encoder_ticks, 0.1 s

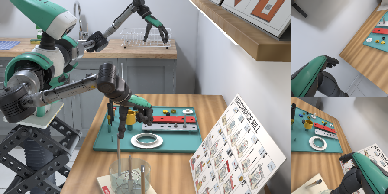R joints 99 82 -67 73 116 -88 -55, 492 -496 187, 5 2 -100, 64 77 5, 96, tips 15 -10 124, 24 105 124, 6 105 126, -10 40 66, -21 39 60. L joints 96 67 -42 86 86 -97 -3, 529 395 293, 0 1 -100, -94 34 1, 96, tips 15 12 123, 21 -106 124, 4 -106 125, -13 -107 122, -28 -104 102. Torso joints 200. Base. Camera 575 -1439 640, -5 94 -35, 100 5 0
3172,2979,1290,2877,3371,1046,1418,96,15,-10,124,24,105,124,6,105,126,-10,40,66,-21,39,60,3141,2805,1565,3024,3025,948,2012,96,15,12,123,21,-106,124,4,-106,125,-13,-107,122,-28,-104,102,200,0,0,2048

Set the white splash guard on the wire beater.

3156,2982,1298,2990,3364,1094,1516,96,16,-12,123,24,106,124,6,106,125,-10,41,65,-21,40,59,3141,2805,1565,3024,3025,948,2012,96,15,12,123,21,-106,124,4,-106,125,-13,-107,122,-28,-104,102,200,0,0,2048
